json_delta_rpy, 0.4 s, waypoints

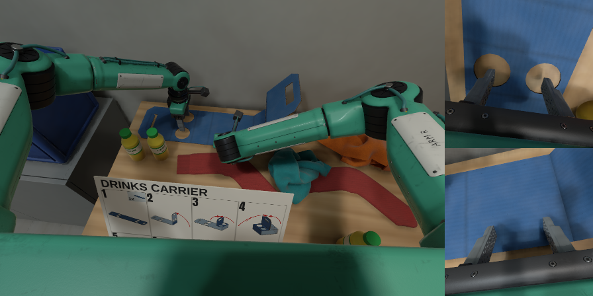R 608 -17 28, 68 -7 -73, -10 -100 0, 70. L 687 172 30, 0 0 -100, -100 9 1, 70. Base. Camera 129 5 681, 55 2 -83, 3 -100 0

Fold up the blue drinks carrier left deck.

{"right": {"position": {"x": -1.5, "y": -0.1, "z": -16.9}, "rotation": {"roll": 0.2, "pitch": -0.1, "yaw": 0.1}}, "left": {"position": {"x": -0.1, "y": 0.7, "z": -22.0}, "rotation": {"roll": 0.2, "pitch": -0.3, "yaw": 0.1}}, "base": {"forward": -0.1, "left": 0.0, "turn_left": 0.0}}
